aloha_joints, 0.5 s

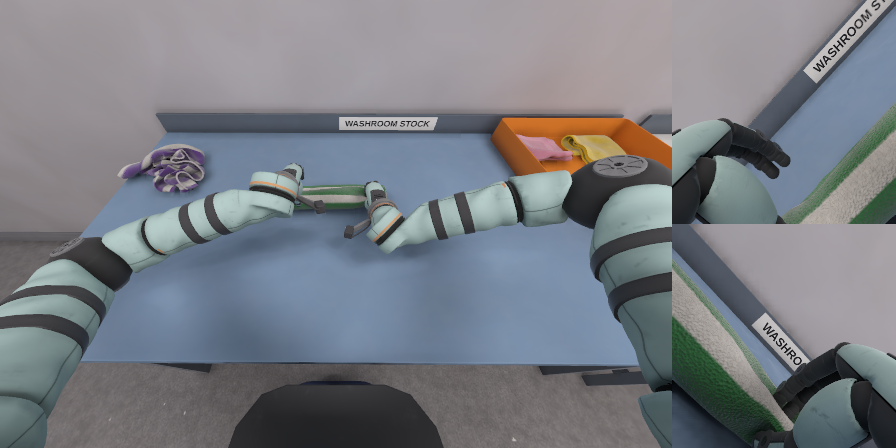R joints 95 45 -104 106 31 -87 144, 616 -89 828, 53 1 -85, 85 1 53, 18, tips 13 24 105, 17 54 105, 4 54 105. L joints 66 43 -53 110 45 -98 102, 605 94 876, 35 0 -94, -94 -1 -35, 61, tips 13 -3 105, 18 -76 105, 3 -76 105. Torso joints 171. Base. Head 0 40. Camera 191 0 1278, 60 0 -80, 0 -100 0
[1.160, 0.744, -0.932, 1.916, 0.777, -1.715, 1.784, 0.76, 0.013, -0.003, 0.105, 0.018, -0.076, 0.105, 0.003, -0.076, 0.105, 1.658, 0.787, -1.822, 1.853, 0.538, -1.520, 2.510, 0.22, 0.013, 0.024, 0.105, 0.017, 0.054, 0.105, 0.004, 0.054, 0.105, 0.171, 0.000, 0.000, 0.000, 0.000, 0.700]

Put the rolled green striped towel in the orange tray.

[1.058, 0.744, -1.007, 1.986, 0.433, -1.662, 1.875, 0.76, 0.013, -0.003, 0.105, 0.018, -0.076, 0.105, 0.003, -0.075, 0.106, 1.657, 0.784, -1.823, 1.847, 0.538, -1.514, 2.509, 0.18, 0.013, 0.026, 0.104, 0.017, 0.053, 0.105, 0.004, 0.053, 0.105, 0.171, 0.000, 0.000, 0.000, -0.001, 0.700]
